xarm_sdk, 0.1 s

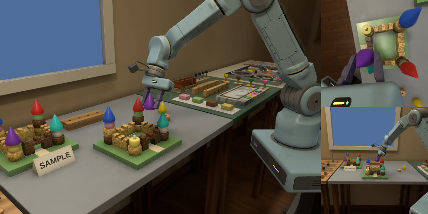R 623 55 166, 31 39 -87, 79 -62 0, 41. Camera 609 892 439, -4 -94 -33, -100 4 1
arm.set_servo_cartesian([622.9, 55.1, 165.7, -180.0, -29.9, 51.9])
arm.set_gripper_position(483)

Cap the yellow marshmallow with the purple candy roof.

arm.set_servo_cartesian([644.0, 84.3, 153.7, -180.4, -30.2, 52.6])
arm.set_gripper_position(438)
